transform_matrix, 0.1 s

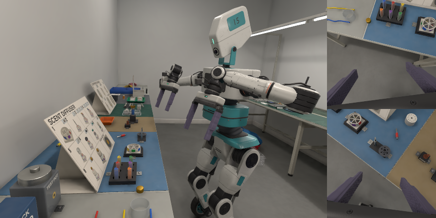R 406 -162 176, 37 8 -92, 21 -98 0, 100. L 434 285 175, 37 4 -93, 11 -99 0, 128. Base. Camera 871 921 449, -39 -89 -24, -92 39 5
right matrix: 0.903 0.210 0.375 0.406 0.195 -0.978 0.079 -0.162 0.383 0.001 -0.924 0.176; gripper: 0.100
left matrix: 0.922 0.107 0.372 0.434 0.101 -0.994 0.036 0.285 0.374 0.005 -0.927 0.175; gripper: 0.128
base: 0.000 0.000 0.000

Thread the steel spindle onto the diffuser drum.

right matrix: 0.904 0.210 0.373 0.407 0.195 -0.978 0.079 -0.162 0.381 0.001 -0.924 0.175
left matrix: 0.923 0.107 0.371 0.436 0.101 -0.994 0.035 0.285 0.373 0.005 -0.928 0.174
base: 0.022 0.000 0.000
